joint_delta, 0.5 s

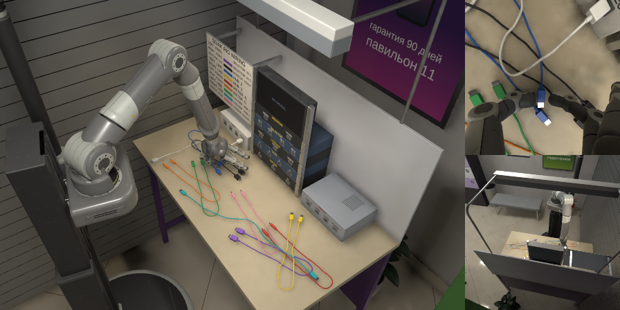R joints -32 59 -2 103 28 6 30, 555 290 19, 19 13 -97, 86 -49 10, 20, tips 0 -23 157, 30 124 157, 0 21 160, -30 124 157. Torso joints 952. Camera 146 -994 1338, 25 68 -69, 94 -35 0

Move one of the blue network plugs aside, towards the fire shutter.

R510519510490500487497501t500500500i500500500m500501500r500500500
